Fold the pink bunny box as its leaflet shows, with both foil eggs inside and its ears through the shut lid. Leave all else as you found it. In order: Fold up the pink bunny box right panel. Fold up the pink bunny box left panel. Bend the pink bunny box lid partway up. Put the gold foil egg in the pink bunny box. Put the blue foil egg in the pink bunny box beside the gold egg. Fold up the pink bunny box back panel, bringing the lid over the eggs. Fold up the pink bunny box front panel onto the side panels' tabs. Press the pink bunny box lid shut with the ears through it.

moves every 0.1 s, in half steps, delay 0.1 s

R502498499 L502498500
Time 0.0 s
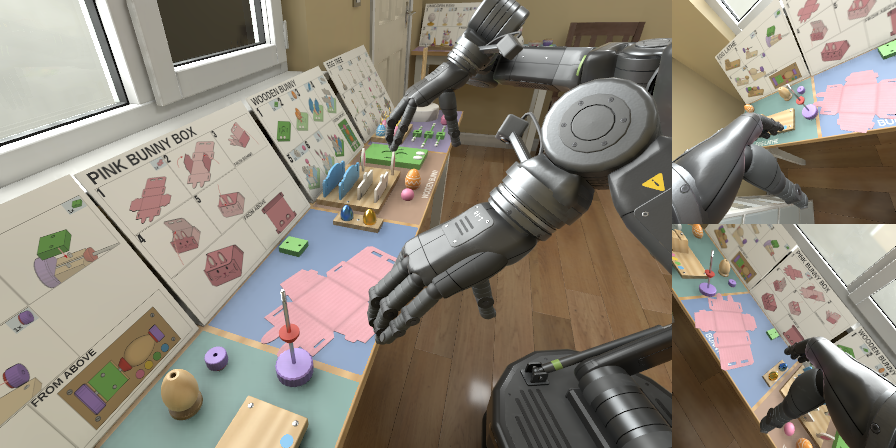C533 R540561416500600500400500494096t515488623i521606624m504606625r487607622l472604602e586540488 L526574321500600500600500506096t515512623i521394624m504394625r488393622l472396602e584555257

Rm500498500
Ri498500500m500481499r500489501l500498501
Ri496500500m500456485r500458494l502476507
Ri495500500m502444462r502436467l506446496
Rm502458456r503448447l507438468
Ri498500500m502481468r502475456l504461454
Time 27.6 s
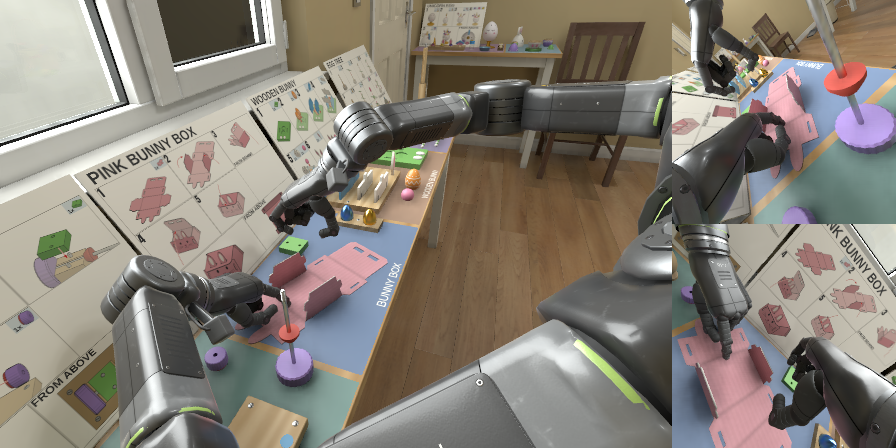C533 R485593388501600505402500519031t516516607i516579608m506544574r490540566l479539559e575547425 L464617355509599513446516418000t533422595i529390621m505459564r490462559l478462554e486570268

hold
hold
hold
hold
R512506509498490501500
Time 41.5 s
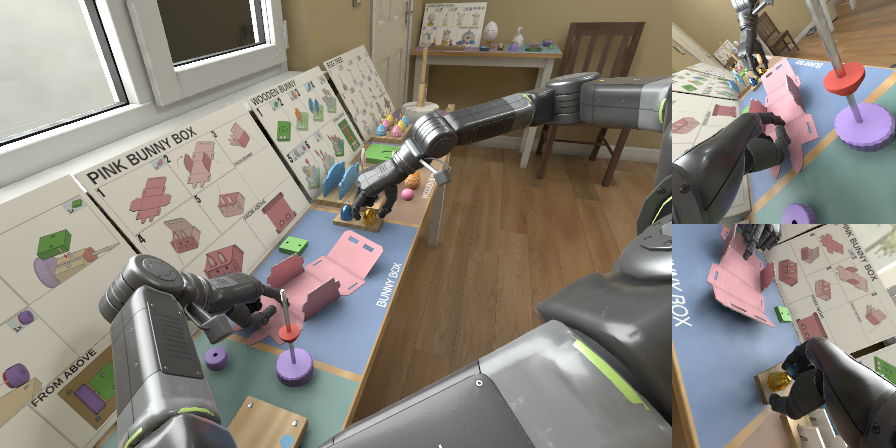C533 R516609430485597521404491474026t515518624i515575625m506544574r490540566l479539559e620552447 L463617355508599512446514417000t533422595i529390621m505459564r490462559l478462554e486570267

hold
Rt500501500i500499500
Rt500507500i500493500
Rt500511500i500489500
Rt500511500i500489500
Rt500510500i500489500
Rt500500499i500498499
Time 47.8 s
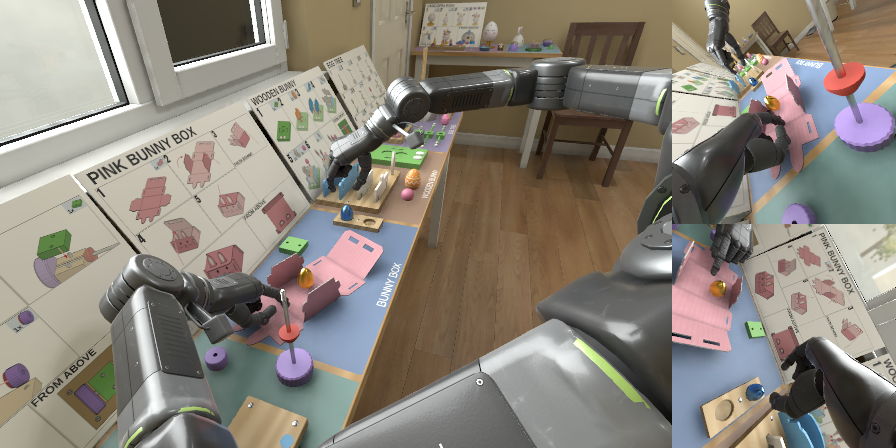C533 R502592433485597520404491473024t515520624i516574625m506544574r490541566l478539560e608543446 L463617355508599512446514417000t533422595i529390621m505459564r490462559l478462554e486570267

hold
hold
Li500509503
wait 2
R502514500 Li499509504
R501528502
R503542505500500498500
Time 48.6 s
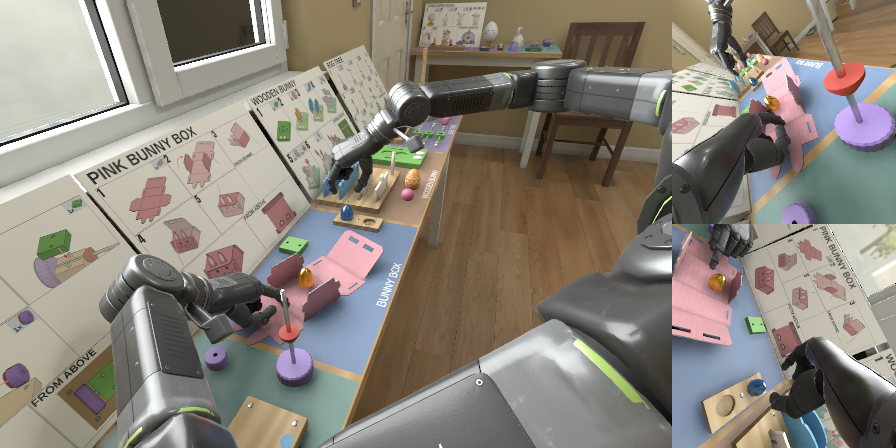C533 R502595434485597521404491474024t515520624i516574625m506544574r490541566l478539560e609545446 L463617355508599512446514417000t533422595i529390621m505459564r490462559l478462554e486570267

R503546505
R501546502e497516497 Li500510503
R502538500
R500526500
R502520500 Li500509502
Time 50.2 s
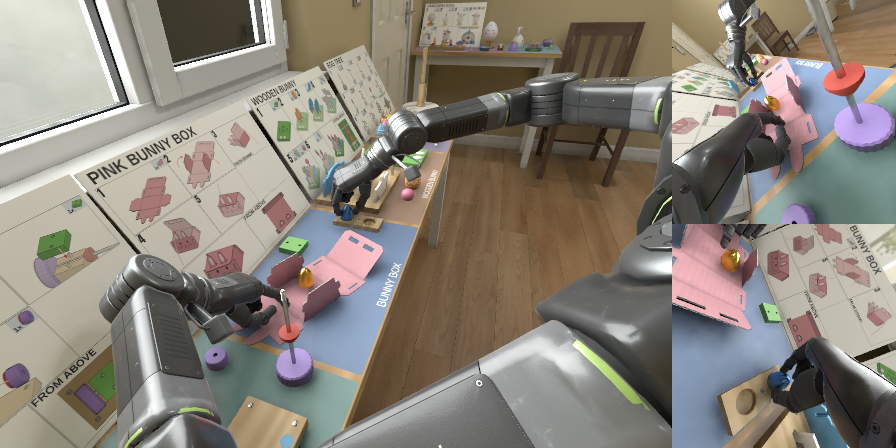C533 R503609435486597521404492474014t515527625i515567626m506544574r490541566l478539560e608551445 L463617355508599512446514417000t533422595i529390621m505459564r490462559l478462554e486570267

Rt501509497i502488497
Rt500510497m500500497r500500497
R502488500t500512497i501489497m500500497r500500497l501500497 Li500510503
R500474498i501489497m500500497
R499454496m500500497r500500497
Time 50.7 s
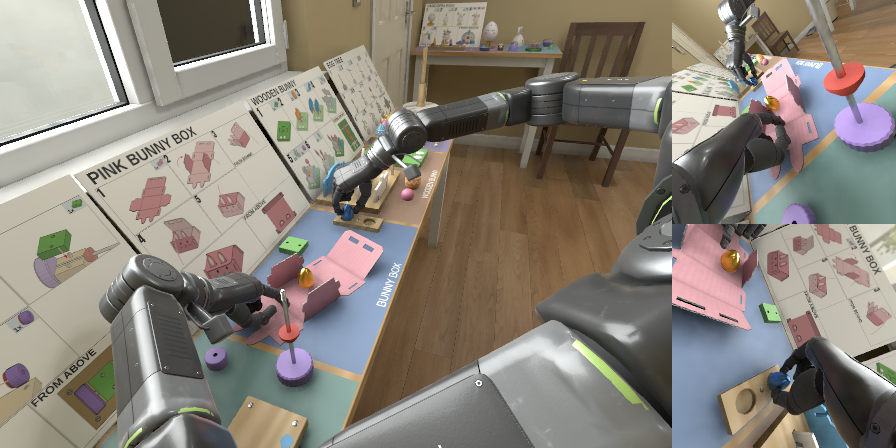C533 R503607435486597521404492474013t515527624i515565625m506544570r490540562l479539556e608551445 L463617355508599512446515417000t533422595i529390621m505459564r490462559l478462554e486570267

R500438492500498500500t501511497m500500497r500500497l500500498
R499420485500496500500 Li500509503
R495412476500494500500m500500497r500501497l500501498e491454502
R492428457500492500500
R489452436500488500500m500500497l500501499
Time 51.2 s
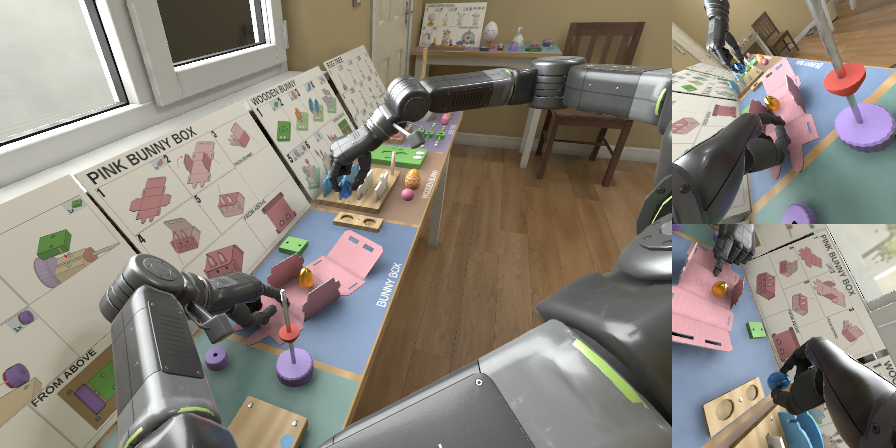C533 R501589431485597521405491471013t515527624i515565625m506544565r491541558l479540553e608543446 L463617355508599512446514417000t533422595i529390621m505459564r490462559l478462554e486570267

R484478418500486500500
R481492407500486500500m500501498r499501499l500501499
R480498403500486500500
R480498401500486500500e452496476
R482498401500486500500e451494474
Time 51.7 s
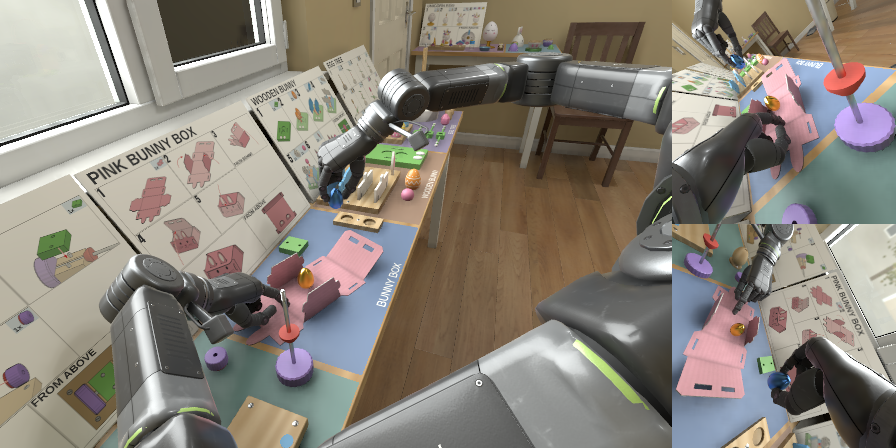C533 R496585407482597519409492459013t515527624i515565625m506545563r490542556l479541551e599540442 L463617355508599512446515417000t533422595i529390621m505459564r490462559l478462554e486570267

R482498403500486500500e449498472
R482500401500486500500e448502467
R481502405500486500500e449504463
R485518423498488501500e460512468
R491538444498490501500
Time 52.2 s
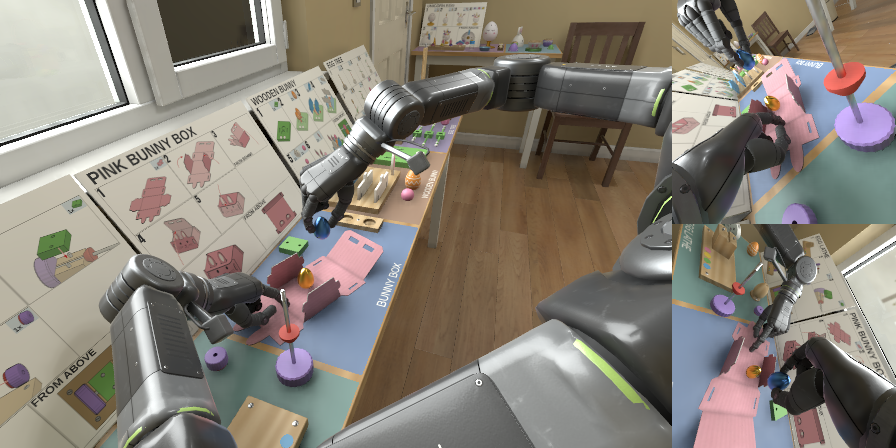C533 R491585382480597517415492448013t515527624i515565625m506545562r490542556l479541551e585540434 L463617355508599512446514417000t533422595i529390621m505459564r490462559l478462554e486570267

R496554464500492500500 Li499510503
R498564475500494500500
R498566483500494500500
R498560489
R501550494
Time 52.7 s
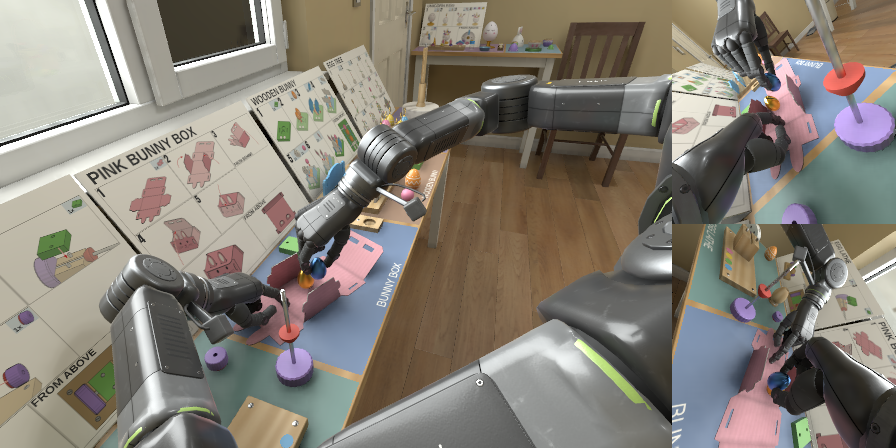C533 R489601373480597515419492442013t515527624i515565625m506545562r490542556l479541551e580548429 L463617355508599512446515417000t533422595i529390621m505459564r490462559l478462554e486570267

R502542499500500502500
R502528500
R501516502
hold
hold
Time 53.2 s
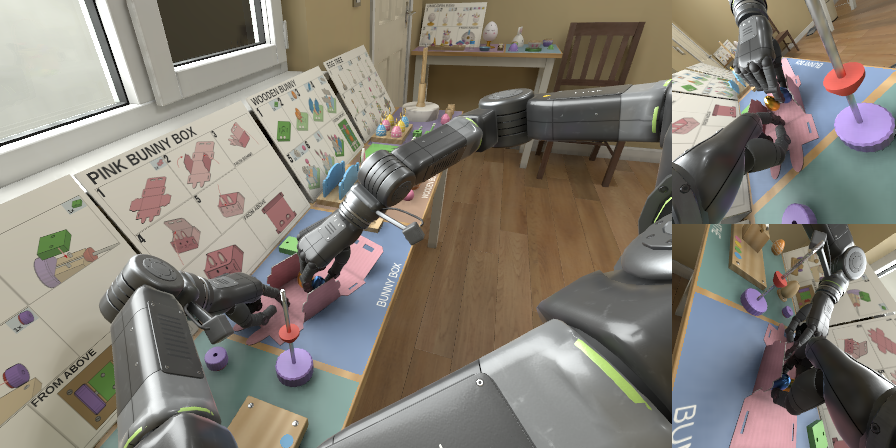C533 R489609373479597515419491442013t515527624i515565625m506545562r490542556l479541551e581555427 L463617355508599512446514417000t533422595i529390621m505459564r490462559l478462554e486570267

R502500500
hold
Rt500508498i501492498r500501499l500501500
Rt500503500i500497500r500501500l500501500 Li500511503
R502498500t500499500i500501500r500499500l500499500
R502496500i500501500r500499500l500499500
Rt500498500i500501500
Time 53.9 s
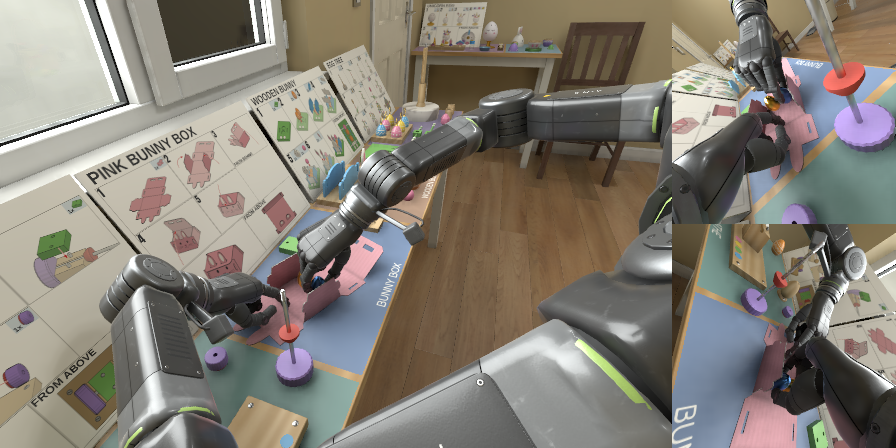C533 R490609373479597515419491442015t515526624i515567626m506545562r490542556l478541551e581555427 L463617355508599512446515417000t533422595i529390621m505459564r490462559l478462554e486570267

R500494500t500498500i500502500 Li499511504
R500490500t500494500i500506500m500499502r500500501l501500501
R502480500m500499506r500500504l501498503e495482503
R504468501t500496500r500501505l501499505
R508456508i500502500m500500506r500499506
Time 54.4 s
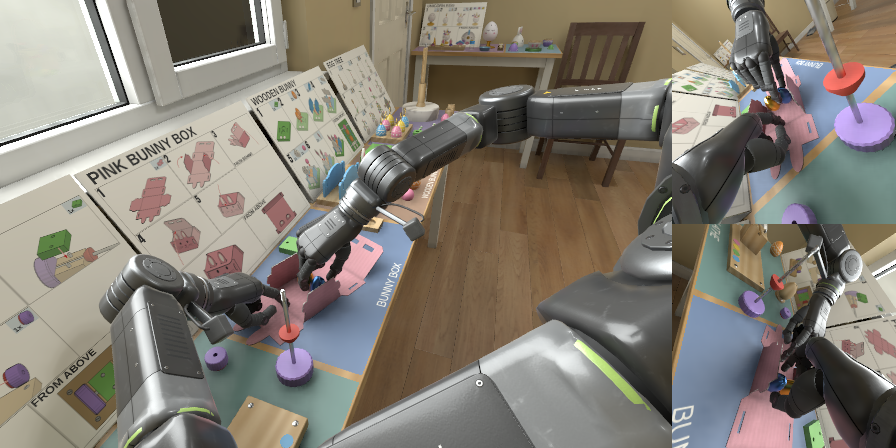C533 R489607373479597515419491442023t515520624i515573626m506544566r490541559l479540553e580553428 L463617355508599512446515417000t533422595i529390621m505459564r490462559l478462554e486570267

R517448516m500500506r500500504l500500502
R535448535l500500502 L508510502
R551456553498502500500m500499503r500500502 L510502509492502506500
R562472566495508497500m500500502r500500502l500500502 L513494513492504506500
R566490569489514495500e575494547 L513484515495504505500
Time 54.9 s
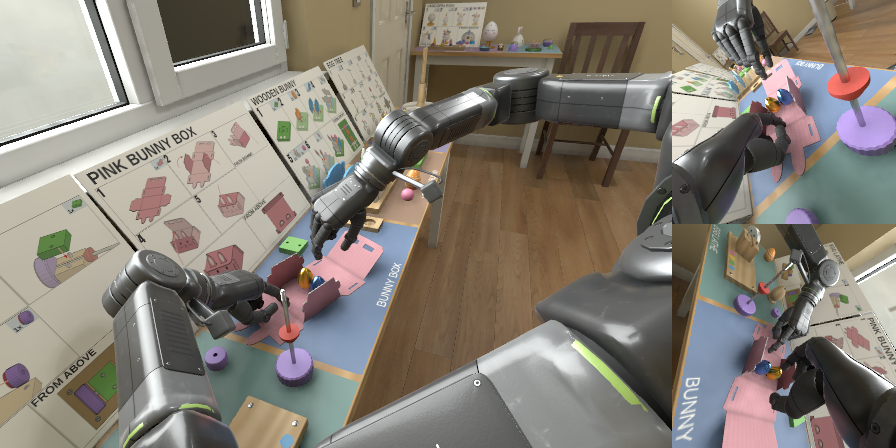C533 R498595382479597515418491443024t515520624i515574626m507543573r490541564l478539557e587546435 L464616356508599511445513418000t533422595i528395623m505459564r490462559l478462554e486570268

R566502569487518495500r500499501l500500502e581500542 L510472511i500503501
R570506570487520495500r500499501l501500501e586504537 L507462504498502501500i501498500
R570508568487518495500e589506531 L512482503502502500500i501493498
R570510570485518494500e591506526 L519514507505500497500i500492497
R567510571485520494500e590504521 L515530508i500493497
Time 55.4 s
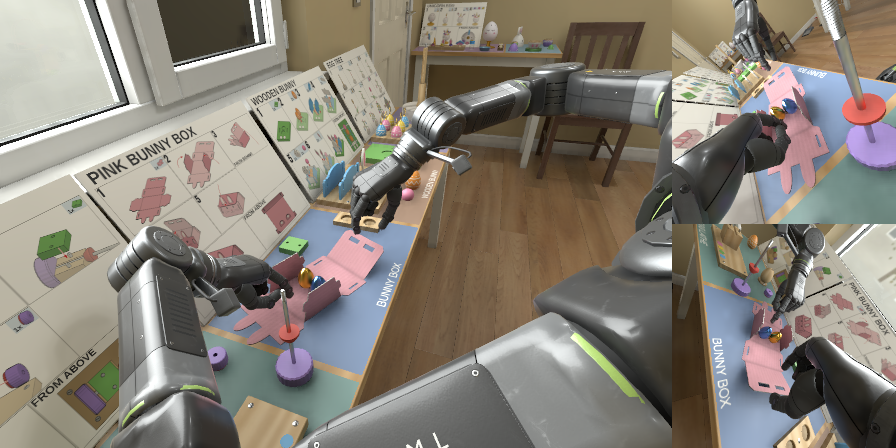C533 R516596400485599506410489459025t515519624i515574626m507544574r490540566l479539559e610546446 L467612358507599511443513419000t533422595i529396624m505459564r490462559l478462554e485568269

R564508569486518497500e587500514 L503528503
R558508561489516495500 L501526496
R545504546490512498500 L499520494i500499500
R526502522 L500518492
R508502508499502498500 L500520492
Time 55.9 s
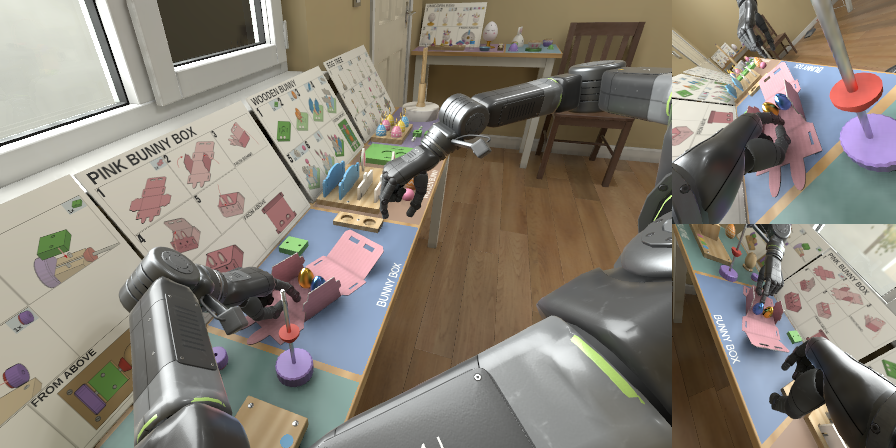C533 R530598415488599497405487473025t515519624i515574626m507544574r490540566l479539559e631547449 L467617358508599513444515419000t533422595i529388620m505459564r490462559l478462554e486571269

hold
L503516497i501505502
R502498500
Li500507503
Li500508503
Li500509503
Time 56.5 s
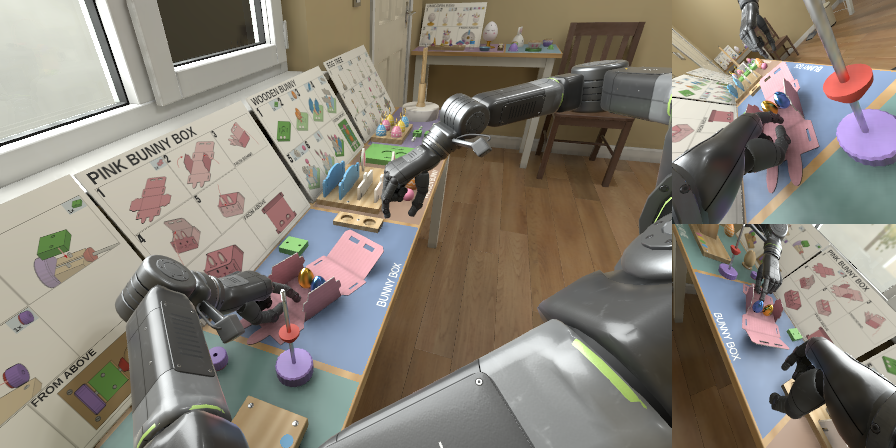C533 R530598415489599497404488473025t515519624i515574626m507544574r490540566l479539559e632547449 L467618358510599514444517419000t533422595i529385619m505459564r490462559l478462554e487572268

Rt505502501i500503500m500500501 Li500510504
Rt528515499i500516499m499502517r500500505l500500501 Li500512505
Rt548536486i502545490m497527544r498509535l499500516 Li500512505
Rt548555469i507558479m497579545r494552554l492520540 Li500511504
Rt522564456i509550474m499600516r492596532l483562538 L503514497i500512504
Rt496552461i509524483m501584483r494595497l480578513 Li500513505
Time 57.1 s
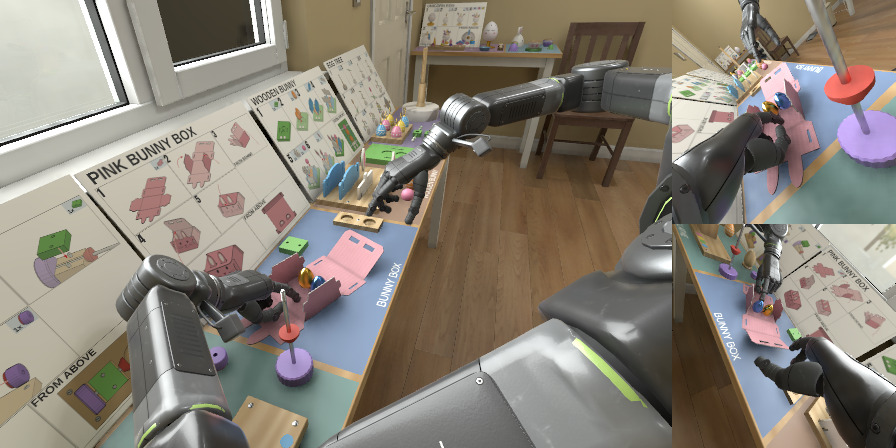C533 R530598415489599497404488473033t569561606i519626613m503591627r486565615l477546589e632547449 L467618358510598514444518419000t533422595i529386620m505459564r490462559l478462554e487572269

Rt485532476i506508492m501540476r498558476l486562487
Rt490513490i503500500m500511489l496523488 Li500513505
Rt495499504i502492507m500478514r501495504l499506494 Li500514505
Rt493488514i503485512m500420518r503446522l503479512
Rt485481518i502474518m501393480r507402499l512437507 Li499515505
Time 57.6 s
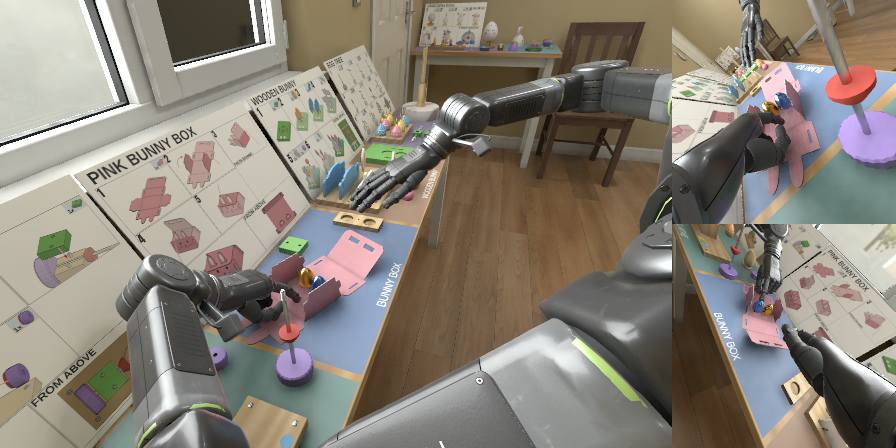C533 R530598415489599497404488473021t557601577i527636605m504639614r483639604l459617590e632547449 L467618358510598515444518419000t533422595i529387620m505459564r490462559l478462554e487572269

Rt479479517i502479513m501417443r507407457l518422476
Rt481489506m501465444r509448441l514444454
Rt489496500i500493503r504488462l508480458 Li499515505
Rt496498499m500501493r499500485l503499484
Rt499497501r499501494l501501495 Li499516505
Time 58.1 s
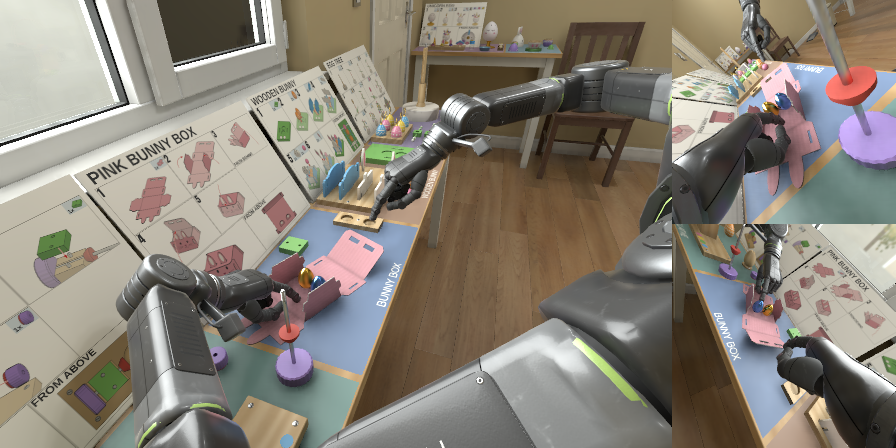C533 R530598415489599497404488473000t533581594i529611621m505540566r491536564l477537558e632547449 L467618358510598515444518419000t533422595i529388621m505459564r490462559l478462554e487572269

R500512500500500502500l501501497
R499538498499500506500t500498501m500500499
R499560498498500508500t500499500
R499566498498500508500 Li499516504
R497560495498500508500 Li499517504
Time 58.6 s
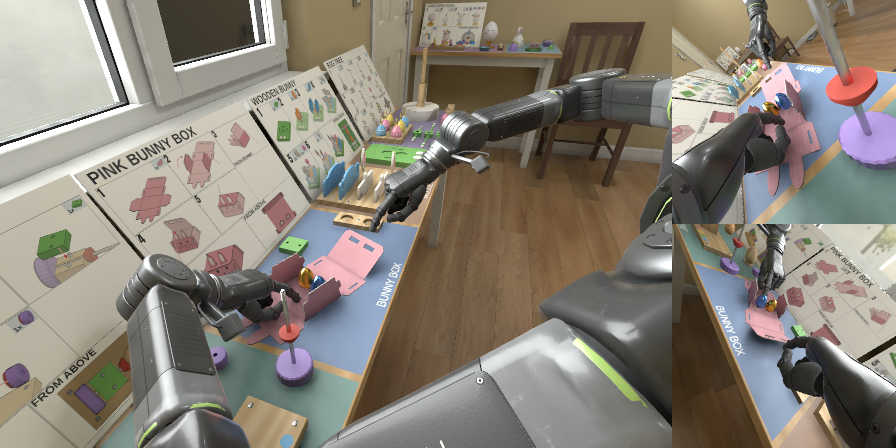C533 R530607415485599496405484474000t533578595i529610621m505541564r490537559l478538554e633551449 L467618358510598515444518419000t533422595i529388621m505459564r490462559l478462554e487572269

R496550493499500506500
R490536489499500506500 Li498517504
R483520484e484516496 Li498518505
R477506476499500504500e476512496
R472500471e470514495
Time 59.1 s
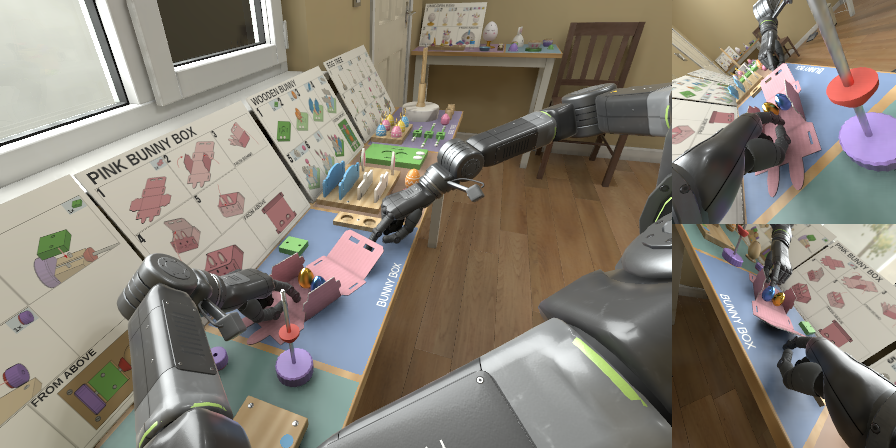C533 R527617412480598494406480474000t533578595i529610621m505541564r490537559l478538554e631558447 L468618358510598515444518419000t533422595i529389620m505459564r490462559l478462554e486572269

R470498468e467516492
R469498466e463516491 Li499519505
R470496468e465514492
R474498471e469514491
R478498478e475510492 Li498519506
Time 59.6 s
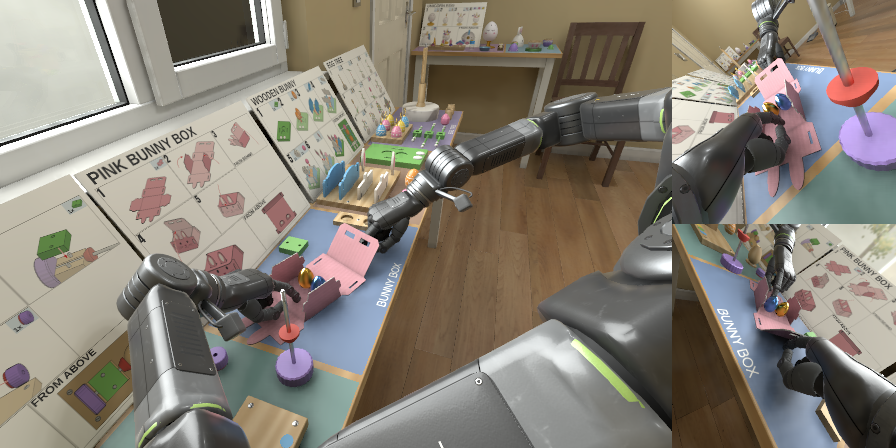C533 R519617404480598494406479474000t533578595i529610621m505541564r490537559l478538554e622562445 L467618358510598515444518419000t533422595i529389621m505459564r490462559l478462554e486572269

R485498484e481506493
R491498488501500504500e491508496 Li498520506
R494496490498500508500
R494496490497500514500i501502500 Li498519505
R493494494496500518500i501502499
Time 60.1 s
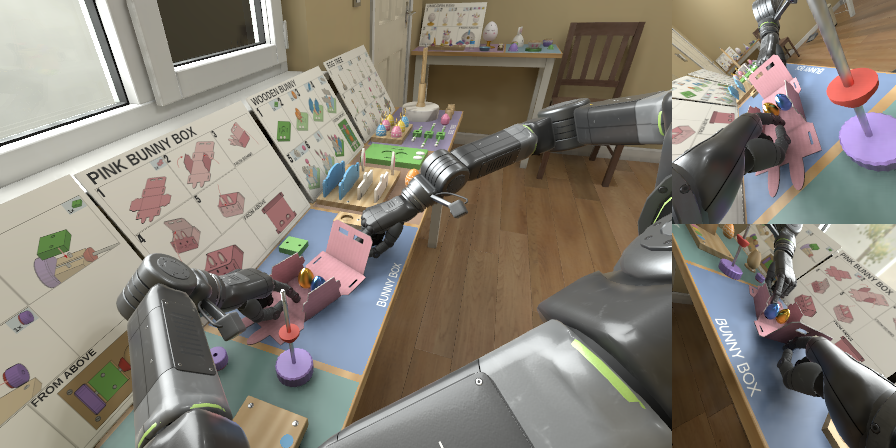C533 R515617400476597493407475474000t533578595i528608622m505541564r490537559l478538554e619565444 L468618358510598515444518419000t533422595i529390622m505459564r490462559l478462554e486572269

R494492492496500518500
R490488489496500516500i501503499 Li498518504
R485486484497500512500
R480484479i502504499
R479480476i502504498
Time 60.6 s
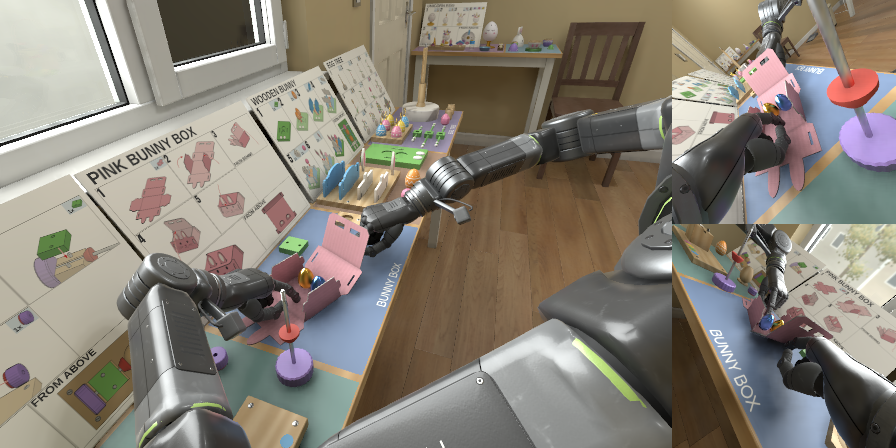C533 R512615398464593490411462475000t533578595i528609622m505541564r490537559l478538554e622570442 L468618359510598515444518419000t533422595i529390621m505459564r490462559l478462554e486572269

R479482476
R477484474i501504498
R479488476i501502499 Li499519505
R480492479i500500499
R482496481
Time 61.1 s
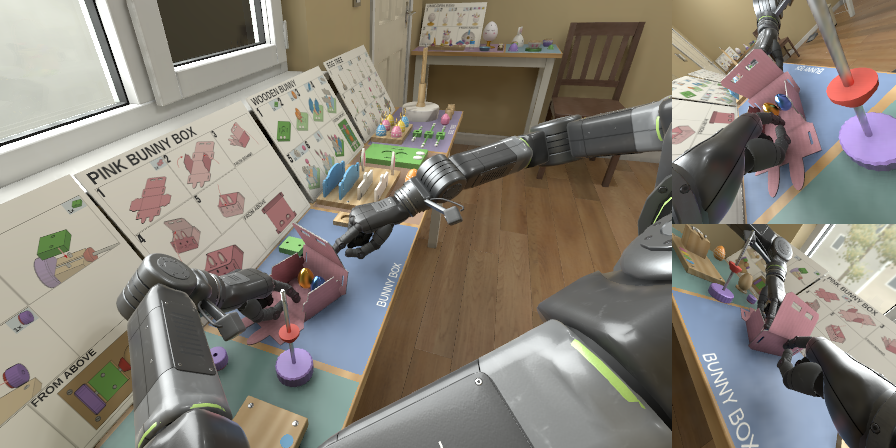C533 R506611392464593490411462475000t533578595i529611621m505541564r490537559l478538554e615572440 L468618358510598515444518419000t533422595i529390621m505459564r490462559l478462554e486572269

R487498485
R491500488
R494500492i501502500 Li498519505
R494498492
Ri501502500
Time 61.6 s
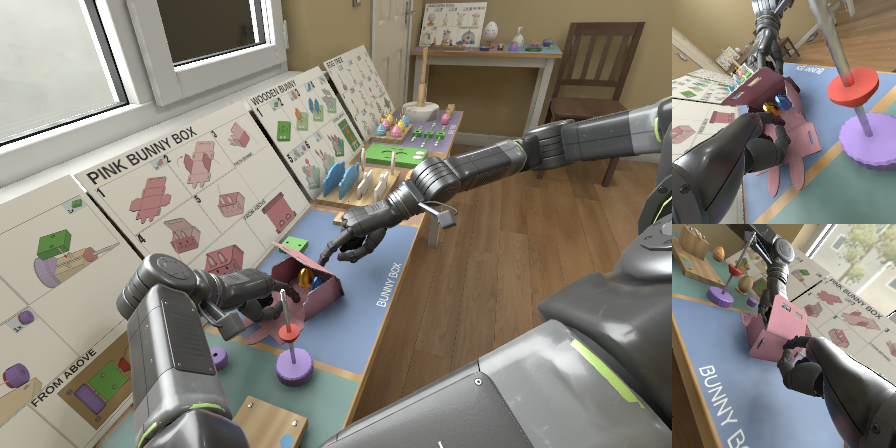C533 R503611389463593490411462475000t533578595i529609621m505541564r490537559l478538554e611573438 L468618358510598515444518419000t533422595i529390621m505459564r490462559l478462554e486572269

R497500495
Ri501504499
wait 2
R503500503500496500500i502505498
R506500508500494498500
R514498503i502505498 L505512497
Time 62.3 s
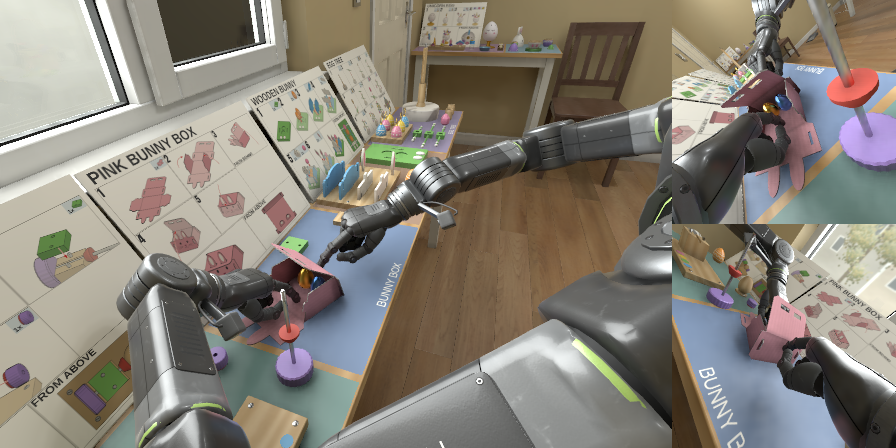C533 R503611388463592490411462475000t533578595i528609622m505541564r490537559l478538554e611573438 L468618358510598515444518419000t533422595i529390621m505459564r490462559l478462554e486572269

R522496493500498500500i501502499 L507504504
R529496482500498500500i499498500 L510496509i498519504
R528496478i499497501 L512486509i498516503
R525496479 L506470501i498514503
R521498482 L498456489497498503500i499505501
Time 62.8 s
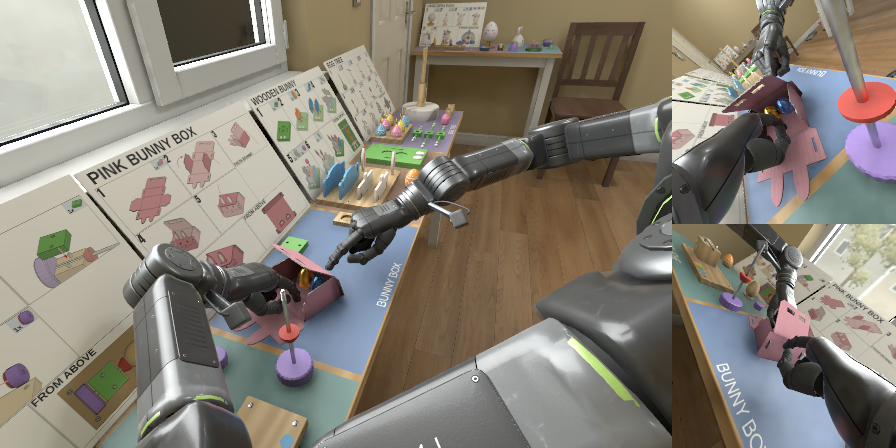C533 R508610386464593489412462472000t533578595i529611621m505541564r490537559l478538554e614573439 L469616360510599513444516419000t533422595i528401624m505459564r490462559l478462554e486572270

R512496491 L490458465497486503500i501494499
R507498496 L486474439495474503500i501487497e506464432
L481484424493468503500i501488497
L480490419493468503500i501488497
L485500425493472503500
